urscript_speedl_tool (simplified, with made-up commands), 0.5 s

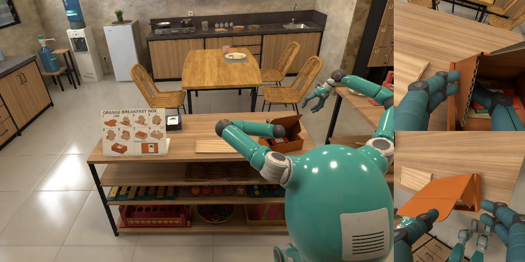R 622 742 1353, -48 87 12, 87 46 20, 63, tips 0 -41 146, 12 40 147, -12 40 147. L 377 894 1323, -4 59 81, 98 -13 14, 0, tips 0 7 144, 12 -6 145, -12 -8 146. Base. Camera 1813, -3 54 84, 100 6 0

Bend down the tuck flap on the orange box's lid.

right: speedl(in_tool([0.035, -0.069, -0.001, -0.02, -0.03, 1.44]), a=5)
right: rq_move(126)
right: set_thumb([0.000, 0.000, 0.000])
right: set_index([0.000, 0.000, 0.000])
right: set_middle([0.000, 0.000, 0.000])
left: speedl(in_tool([0.000, 0.000, 0.000, 0.00, 0.00, 0.00]), a=5)
left: rq_move(255)
left: set_thumb([0.000, 0.000, 0.000])
left: set_index([0.000, 0.000, 0.000])
left: set_middle([0.000, 0.000, 0.000])
set_base([0.000, 0.000, 0.000])
